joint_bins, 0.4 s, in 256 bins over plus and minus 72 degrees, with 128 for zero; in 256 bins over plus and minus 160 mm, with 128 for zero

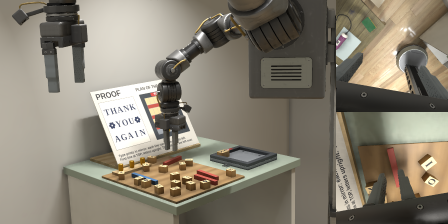R joints 78 50 -114 85 -56 -5 -123, 496 -430 67, 1 0 -100, -93 38 -1, 24. L joints -27 135 24 104 -68 35 131, 462 469 456, 0 0 -100, 0 -100 0, 110. Torso joints 904. Camera -31 1496 621, 26 -94 -21, -97 -26 -4

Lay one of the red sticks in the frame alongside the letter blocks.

121 125 127 123 134 127 126 55 128 128 128 128 128 128 128 255 128
